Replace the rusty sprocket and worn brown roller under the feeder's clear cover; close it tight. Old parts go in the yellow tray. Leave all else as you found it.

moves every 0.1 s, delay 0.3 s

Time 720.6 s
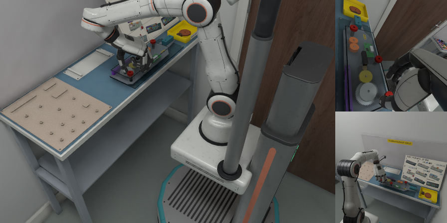C544 R463699523501600500596499527051t525526678i533598678m509597678r486557594l470556585e524604474

R498499480501485500500t495500500
R483499483501495500500
R477500489500499500500
R478500493t501494501
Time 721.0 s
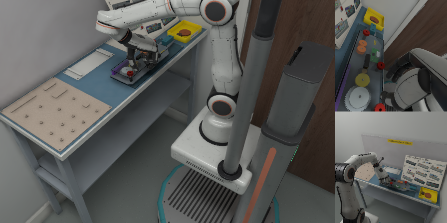C544 R471699525501600499582500558039t525537676i533598678m509597678r486557594l470556585e538600468

R476501496t505490502
R476502497t509491502
R486502498t508496501
Rt501500500
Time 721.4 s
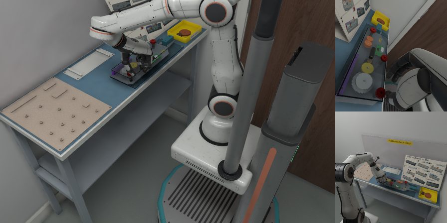C544 R463699519501600500578499562035t514541675i533598678m509597678r486557594l470556585e534601468

R501499501t499502499
hold
Rt499502500
hold
